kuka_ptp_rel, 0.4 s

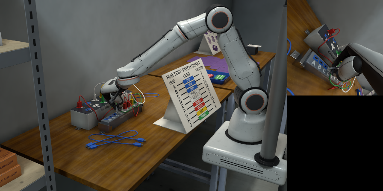R joints -30 21 109 -85 58 61, 650 131 961, 6 -49 -87, 98 -11 13, 0, tips 20 53 176, 24 78 178, 9 65 89, -14 61 80, -31 59 72. Torso joints 507. Base. Camera -199 1270 1560, 49 -80 -36, -85 -52 1

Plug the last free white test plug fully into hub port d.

PTP_REL {A1 2.05, A2 -1.76, A3 1.00, A4 4.22, A5 -4.70, A6 2.61}
